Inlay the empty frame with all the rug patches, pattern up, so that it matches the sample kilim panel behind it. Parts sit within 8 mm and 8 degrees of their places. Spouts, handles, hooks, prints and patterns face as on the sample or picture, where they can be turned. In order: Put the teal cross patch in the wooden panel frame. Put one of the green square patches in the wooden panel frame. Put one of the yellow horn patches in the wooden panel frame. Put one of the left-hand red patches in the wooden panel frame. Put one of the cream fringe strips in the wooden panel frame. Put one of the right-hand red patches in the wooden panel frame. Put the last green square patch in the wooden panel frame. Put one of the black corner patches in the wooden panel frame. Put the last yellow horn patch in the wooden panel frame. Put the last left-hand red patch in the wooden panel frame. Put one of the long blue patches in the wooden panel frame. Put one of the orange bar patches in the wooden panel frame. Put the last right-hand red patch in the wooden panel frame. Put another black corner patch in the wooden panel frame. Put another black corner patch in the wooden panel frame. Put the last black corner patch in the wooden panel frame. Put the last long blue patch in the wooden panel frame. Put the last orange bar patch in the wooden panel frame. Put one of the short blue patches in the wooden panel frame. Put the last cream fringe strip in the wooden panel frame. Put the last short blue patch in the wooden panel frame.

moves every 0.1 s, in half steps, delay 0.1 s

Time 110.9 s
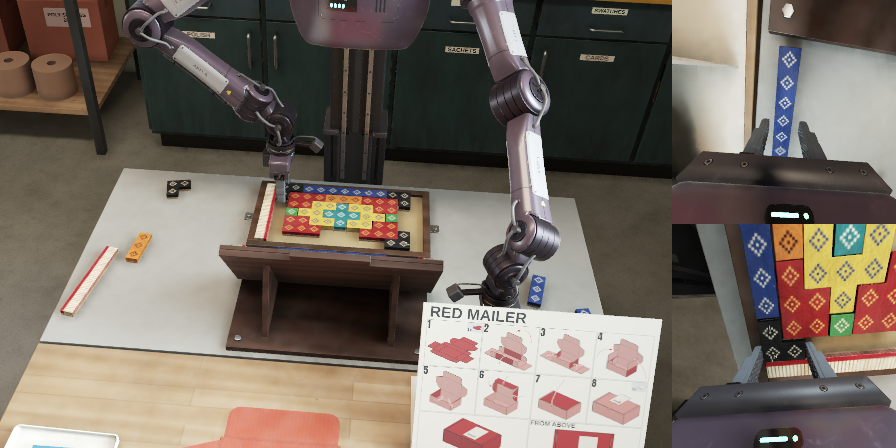C540 R476794629500600500492500400059e404687644 L586790504500600500502500600041e596687571

hold
hold
hold
R500498504
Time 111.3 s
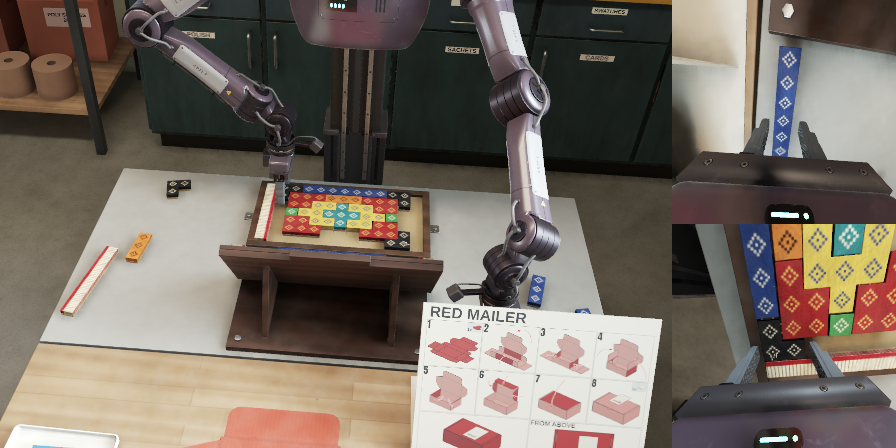C540 R476794629500600500492500400071e404687644 L586790504500600500502500600041e596687571

R500490504
R498478502
R494466502500502500500
R484464505500508500500
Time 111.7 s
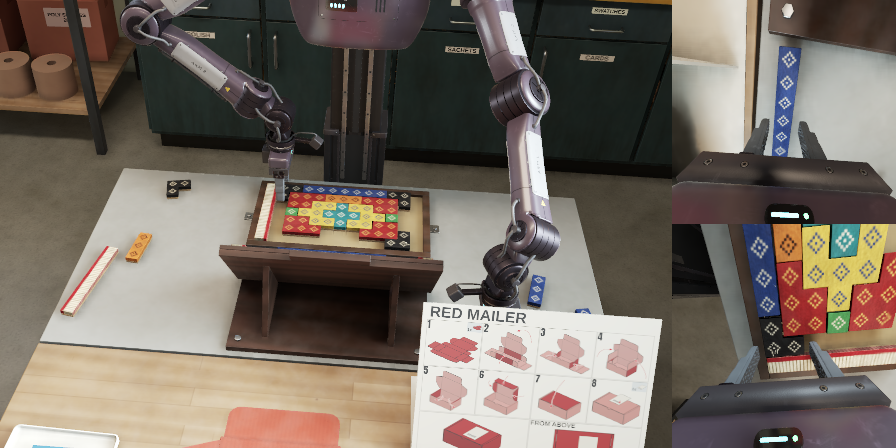C540 R476789629500600500491500400071e402684645 L586790504500600500502500600041e596687571

R458476507500526500500
R431488512500542500500
R409496517500554500500
R397500518500560500500
